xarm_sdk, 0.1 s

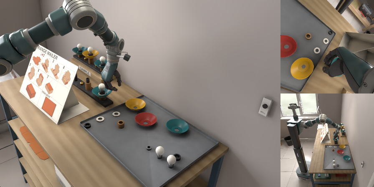R 152 -661 141, 11 -45 -89, -20 86 -46, 15, tips 15 32 125, 23 63 126, 6 62 125, -10 40 66, -21 39 59. Base. Camera -910 -245 787, 76 -39 -52, -44 -90 3
arm.set_servo_cartesian([151.7, -661.3, 141.5, -152.3, 0.4, -166.7])
arm.set_gripper_position(137)
arm.move_thumb(14.8, 31.8, 124.6)
arm.move_index(23.5, 62.6, 125.6)
arm.move_middle(6.0, 62.0, 125.3)
arm.move_ring(-10.1, 40.4, 65.8)
arm.move_little(-21.4, 39.4, 59.3)
base.move(0.0, 0.0, 0.0)

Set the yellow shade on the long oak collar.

arm.set_servo_cartesian([111.1, -677.7, 107.6, -147.4, 0.2, -154.7])
arm.set_gripper_position(145)
arm.move_thumb(14.7, 31.1, 124.8)
arm.move_index(24.0, 63.1, 126.1)
arm.move_middle(5.9, 62.4, 125.5)
arm.move_ring(-10.1, 40.5, 65.9)
arm.move_little(-21.1, 39.4, 59.5)
